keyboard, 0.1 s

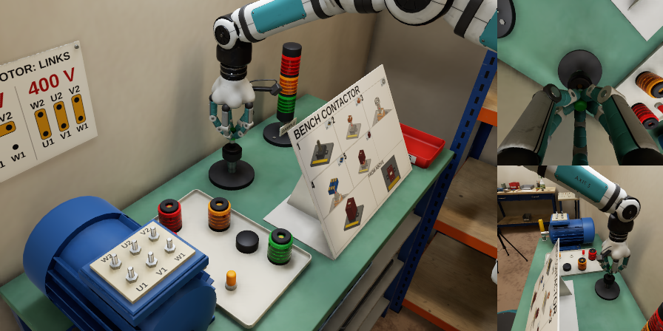R -15 598 921, 0 100 0, -81 0 -58, 11, tips 0 -13 145, 13 -4 146, 8 11 146, -8 11 146, -13 -4 146. Camera 737, 2 61 80, 100 -4 0

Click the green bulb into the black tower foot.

> f4 z25
